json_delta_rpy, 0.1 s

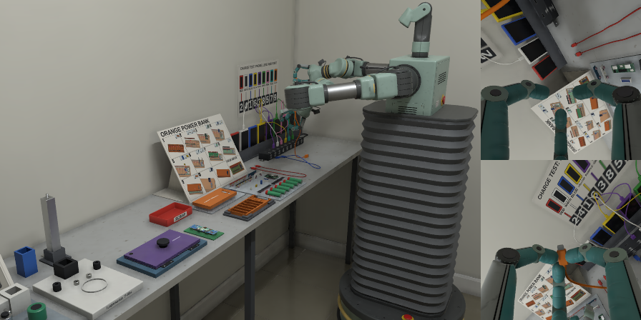R 560 21 409, 96 0 -27, -27 -7 -96, 11, tips 0 -13 132, 13 8 133, -12 3 131. L 531 157 238, 73 0 -68, -68 0 -73, 36, tips 0 26 133, 22 -13 133, -23 -13 133. Base. Camera -401 1960 679, 52 -80 -29, -84 -54 0

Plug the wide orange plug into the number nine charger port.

{"right": {"position": {"x": 0.2, "y": -1.9, "z": 19.2}, "rotation": {"roll": -5.4, "pitch": -4.0, "yaw": 0.7}, "grip": 0.00, "middle": {"middle_x": -0.4, "middle_y": 0.4, "middle_z": 0.9}}}
